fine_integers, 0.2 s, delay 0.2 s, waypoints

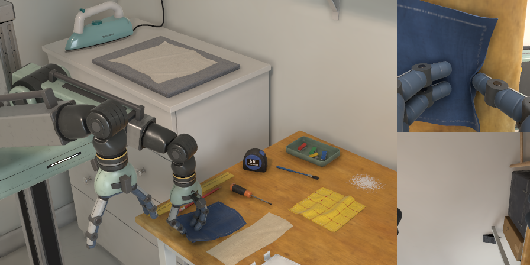R 626 23 275, 0 0 -100, 0 100 0, 126, tips 0 -75 146, 12 74 147, -12 74 147. L 454 327 16, 0 0 -100, -15 -99 0, 21, tips 0 18 143, 12 -20 145, -12 -20 145. Camera 1554 -523 1056, -68 56 -48, 66 75 -6
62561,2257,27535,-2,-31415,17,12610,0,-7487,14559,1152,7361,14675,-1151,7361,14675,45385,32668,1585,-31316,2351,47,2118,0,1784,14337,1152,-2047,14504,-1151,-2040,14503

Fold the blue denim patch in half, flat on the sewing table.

62561,2309,27523,0,-31415,11,12610,0,-7487,14560,1151,7360,14675,-1152,7360,14675,45489,33415,1377,-31336,2203,-35,655,0,1001,14218,1152,-1294,14439,-1151,-1264,14436
